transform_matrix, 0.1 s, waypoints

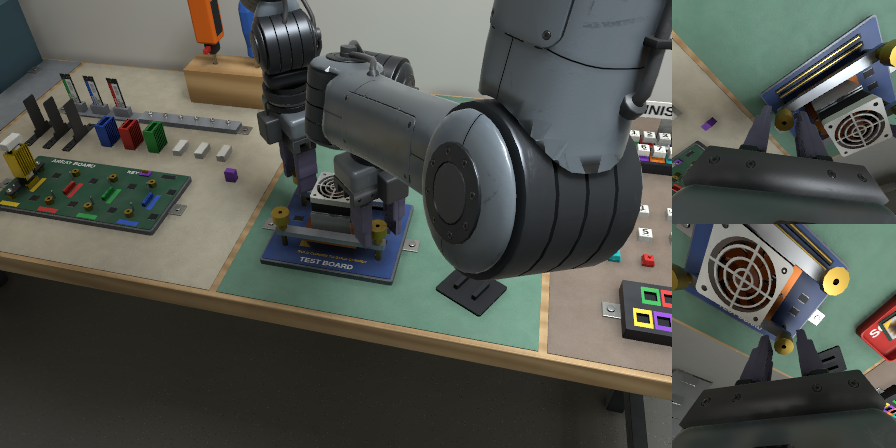R 232 -67 68, 0 0 -100, 71 -71 0, 35. L 320 70 68, 0 0 -100, -71 -71 0, 35. Base. Camera -335 -205 608, 70 24 -67, 28 -96 -6
right matrix: 0.705 0.709 -0.002 0.232 0.709 -0.705 -0.002 -0.067 -0.002 0.000 -1.000 0.068; gripper: 0.035
left matrix: 0.707 -0.707 0.000 0.320 -0.707 -0.707 -0.001 0.070 0.001 0.001 -1.000 0.068; gripper: 0.035
base: 0.000 0.000 0.000

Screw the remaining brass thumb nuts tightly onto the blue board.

right matrix: 0.543 0.840 -0.001 0.234 0.840 -0.543 -0.002 -0.067 -0.002 0.000 -1.000 0.068
left matrix: 0.834 -0.552 0.001 0.320 -0.552 -0.834 -0.001 0.068 0.001 0.001 -1.000 0.068
